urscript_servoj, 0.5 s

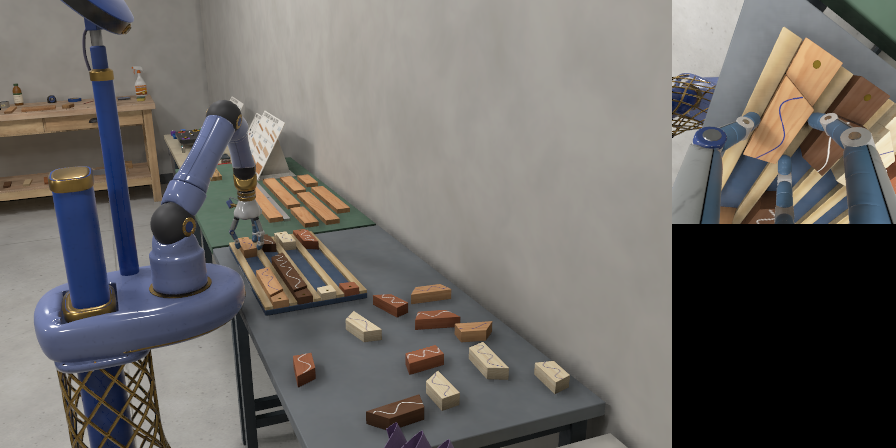R joints -41 42 22 97 -20 44 73, 331 413 55, 0 1 -100, 100 -2 0, 64, tips 0 -40 151, 34 21 150, -34 21 151. Torso joints 583. Base. Camera -66 -1655 807, 30 90 -32, 94 -33 -3
servoj([-0.7109, 0.7285, 0.3789, 1.6964, -0.3508, 0.7726, 1.2734])
rq_move(140)
set_thumb([0.000, -0.040, 0.151])
set_index([0.034, 0.021, 0.150])
set_middle([-0.034, 0.021, 0.151])
set_torso([0.583])
set_base([0.000, 0.000, 0.0000])

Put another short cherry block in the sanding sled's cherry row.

servoj([-0.6037, 0.6464, 0.4299, 1.7462, -0.3468, 0.8195, 1.1989])
rq_move(121)
set_thumb([0.000, -0.045, 0.146])
set_index([0.039, 0.023, 0.146])
set_middle([-0.039, 0.023, 0.147])
set_base([0.000, 0.000, -0.0001])
